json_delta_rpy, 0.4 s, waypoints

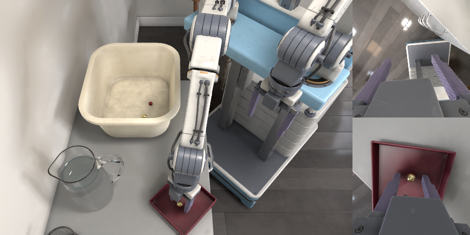R 791 137 25, 11 0 -99, 6 -100 0, 42. L 535 193 236, 0 0 -100, 0 -100 0, 80. Camera 977 311 822, -40 -41 -82, -71 71 0

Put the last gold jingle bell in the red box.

{"right": {"position": {"x": -40.7, "y": -94.6, "z": 131.8}, "rotation": {"roll": 0.1, "pitch": 2.0, "yaw": 0.3}}, "left": {"position": {"x": 0.1, "y": -0.1, "z": 0.2}}}
